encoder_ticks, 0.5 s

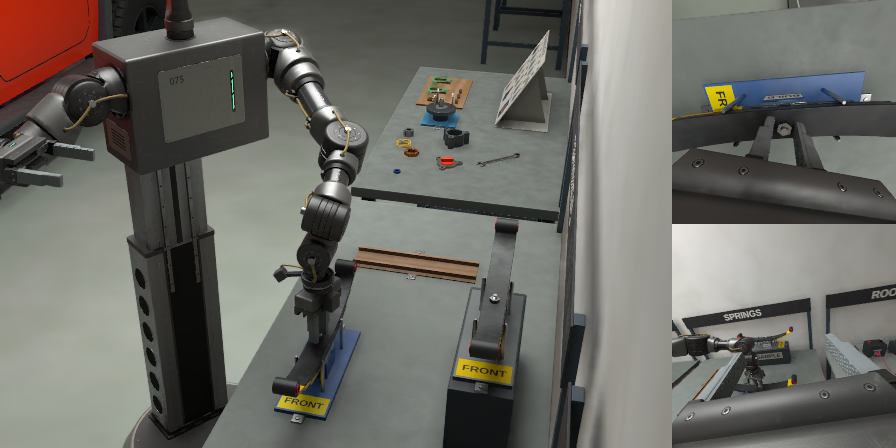R joints 10 59 54 125 -73 21 -94, 435 -429 574, 75 66 -7, 66 -75 6, 110. L joints 72 -8 -90 45 -79 -14 161, 565 -5 104, 0 0 -100, -32 95 0, 27. Torso joints 922. Camera 1709 -862 1169, -69 54 -49, 62 78 0
2161,2714,2658,3470,1221,2291,983,110,2873,1955,1025,2563,1146,1886,3879,27,922

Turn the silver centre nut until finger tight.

2161,2714,2657,3470,1221,2291,983,110,2872,1954,1025,2561,1147,1886,3877,11,922
